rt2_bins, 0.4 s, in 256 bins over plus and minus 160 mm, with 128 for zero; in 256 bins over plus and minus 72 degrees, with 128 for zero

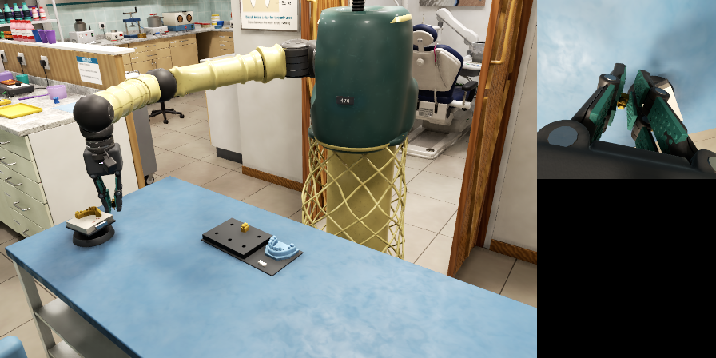R 903 -427 124, 1 0 -100, 61 -79 0, 14. Camera 1625 325 611, -83 -37 -42, -39 92 -4

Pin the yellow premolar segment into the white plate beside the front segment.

0 132 112 127 129 128 117 233
